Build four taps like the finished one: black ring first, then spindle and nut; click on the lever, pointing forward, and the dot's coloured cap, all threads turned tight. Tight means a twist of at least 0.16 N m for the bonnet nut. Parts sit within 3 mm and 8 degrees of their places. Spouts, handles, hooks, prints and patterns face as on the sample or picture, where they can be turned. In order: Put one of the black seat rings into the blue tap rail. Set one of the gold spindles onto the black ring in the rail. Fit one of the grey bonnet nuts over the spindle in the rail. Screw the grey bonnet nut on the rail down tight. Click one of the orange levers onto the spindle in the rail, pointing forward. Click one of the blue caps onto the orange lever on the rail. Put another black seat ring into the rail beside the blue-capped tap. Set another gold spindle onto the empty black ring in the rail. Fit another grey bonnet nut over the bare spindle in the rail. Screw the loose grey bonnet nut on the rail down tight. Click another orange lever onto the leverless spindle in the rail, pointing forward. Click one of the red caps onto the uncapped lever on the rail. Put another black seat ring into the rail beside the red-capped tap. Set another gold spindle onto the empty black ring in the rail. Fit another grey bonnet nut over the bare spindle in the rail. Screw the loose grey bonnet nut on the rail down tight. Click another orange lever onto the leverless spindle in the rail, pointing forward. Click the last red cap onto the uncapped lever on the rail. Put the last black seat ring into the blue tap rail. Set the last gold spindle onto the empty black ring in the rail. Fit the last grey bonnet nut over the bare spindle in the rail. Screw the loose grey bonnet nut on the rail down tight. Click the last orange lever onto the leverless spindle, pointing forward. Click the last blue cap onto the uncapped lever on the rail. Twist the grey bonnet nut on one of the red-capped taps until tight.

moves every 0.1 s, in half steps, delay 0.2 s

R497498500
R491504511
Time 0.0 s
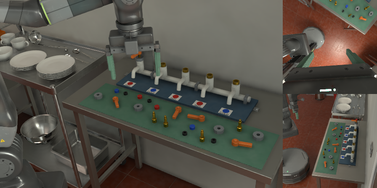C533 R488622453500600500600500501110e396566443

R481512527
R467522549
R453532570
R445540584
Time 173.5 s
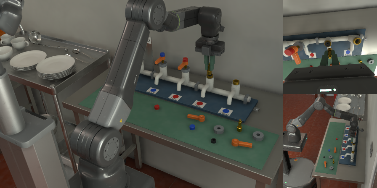C533 R558691575500600500583500445011e497601513

R501504507
hold
hold
hold
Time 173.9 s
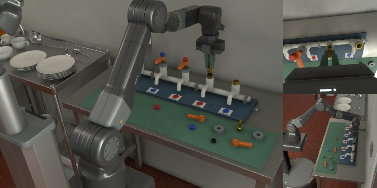C533 R559691578500600500583500445011e498603514

hold
R499506499
R500514500
R500518500
R499516499
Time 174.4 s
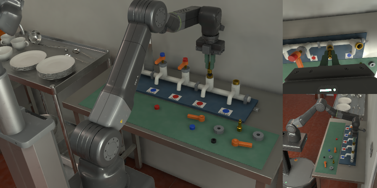C533 R559693578500600500583500445011e498603515

R499520499
R499522499
R499522499
R499522499
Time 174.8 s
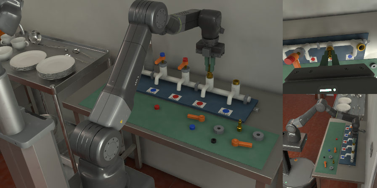C533 R559696578500600500583500445011e498604516

R499524499
R499522499
R499510499
R499502499
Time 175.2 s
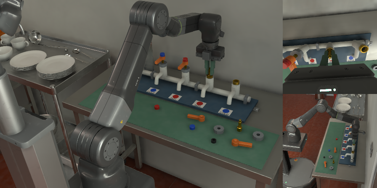C533 R559699578500600500583500445011e499605516

R499500499
hold
hold
R500500497500500500513
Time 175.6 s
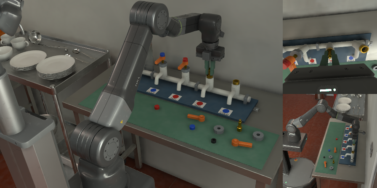C533 R559699578500600500583500445011e499605516

hold
hold
hold
R499498499
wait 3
R499480499
R497460497
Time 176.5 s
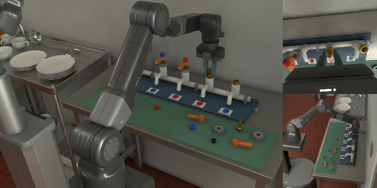C533 R559700578500600500583500445024e499605516

R497434494
R497426486
R498446463500492500500
R497480436500484500528
